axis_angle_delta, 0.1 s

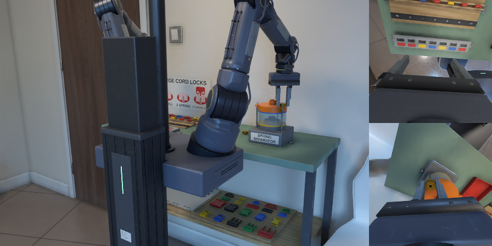R 425 -250 171, 0 0 -100, -57 82 0, 27. L 332 416 197, 0 0 -100, 0 -100 0, 110. Base. Camera -914 -741 442, 78 57 -24, 58 -81 -2

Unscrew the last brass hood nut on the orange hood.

right position: 0.1 0.0 0.0; rotation: 0.00 0.00 1.00 27.3; gripper: 1.6
left position: 0.0 0.0 0.0; rotation: 0.49 -0.87 -0.01 0.1
base: 0.0 0.0 0.0
